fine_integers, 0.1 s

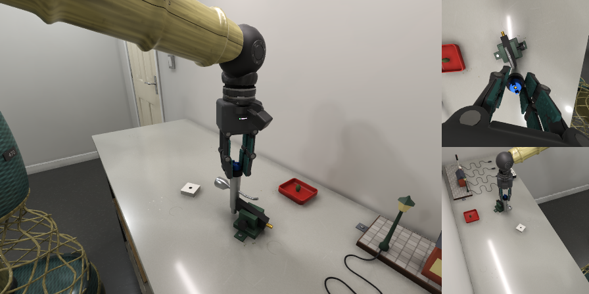R 816 -402 1001, 0 1 -100, -100 7 0, 29. Camera 655 -761 1225, 30 86 -42, 95 -32 1
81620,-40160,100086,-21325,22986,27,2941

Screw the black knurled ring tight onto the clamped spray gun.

81569,-40124,100141,-15192,27492,32,44
